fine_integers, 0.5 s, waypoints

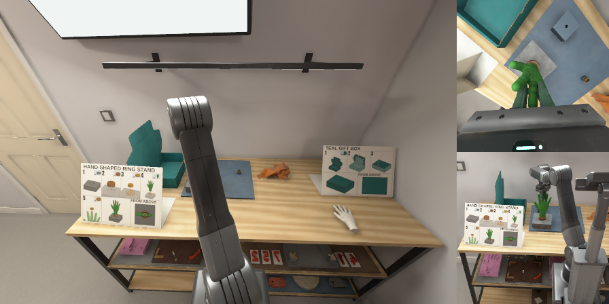R 636 198 245, 0 -1 -100, 72 -70 0, 21. Base. Camera -78 3 722, 84 2 -54, 2 -100 0
63613,19771,24538,28905,12201,-68,2097,0,0,0

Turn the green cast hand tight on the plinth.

63671,19732,24575,29064,11922,-18,3297,-5,2,1
